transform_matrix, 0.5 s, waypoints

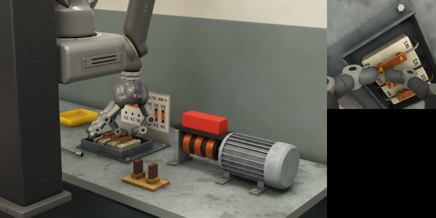R 481 215 54, -3 1 -100, -83 56 3, 9, tips 0 -17 158, 30 124 157, 0 15 160, -30 121 160. Base. Camera -714 -910 573, 74 62 -26, 64 -77 1
matrix: -0.560 -0.828 -0.025 0.481 -0.829 0.559 0.014 0.215 0.002 0.029 -1.000 0.054; gripper: 0.009; thumb: 0.000 -0.017 0.158; index: 0.030 0.124 0.157; middle: 0.000 0.015 0.160; ring: -0.030 0.121 0.160
base: 0.000 0.000 0.000

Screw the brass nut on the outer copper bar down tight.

matrix: -0.079 -0.996 -0.029 0.482 -0.997 0.079 -0.001 0.215 0.003 0.029 -1.000 0.054; gripper: 0.000; thumb: 0.000 -0.012 0.158; index: 0.030 0.123 0.158; middle: 0.000 0.010 0.160; ring: -0.030 0.125 0.156
